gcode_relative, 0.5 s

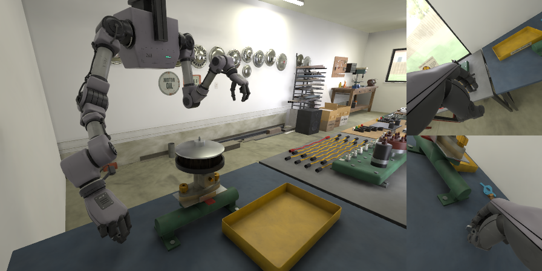R 498 -499 38, 0 0 -100, 98 17 0, 9, tips 15 35 124, 21 59 125, 5 60 125, -12 43 56, -28 40 51. L 410 270 342, 0 0 -100, -100 0 0, 41, tips 15 -19 124, 23 -75 126, 5 -75 125, -11 -40 66, -27 -38 59. Base. Camera 970 -671 466, -63 72 -30, 75 66 -1

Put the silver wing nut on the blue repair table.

T1 G91 G1 X-0.6 Y-0.2 Z-21.0 A0.0 B0.0 C0.0 S0.0
T1 M100 (thumb) -0.1 -3.0 1.8
T1 M100 (index) -0.1 2.4 0.7
T1 M100 (middle) 0.0 1.4 0.9
T2 G91 G1 X0.0 Y0.0 Z0.0 A0.0 B0.0 C0.0 S41.7
